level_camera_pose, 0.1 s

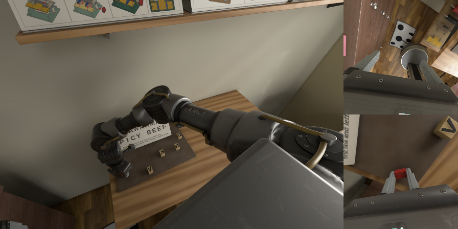R -234 713 275, 0 100 0, 89 0 -45, 29. L -483 540 9, 0 100 0, 82 0 57, 110. Base. Head -35 47. Camera 744, 0 73 68, 100 0 0
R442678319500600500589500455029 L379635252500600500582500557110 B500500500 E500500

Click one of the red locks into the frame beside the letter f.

R442677319500600500589500455021
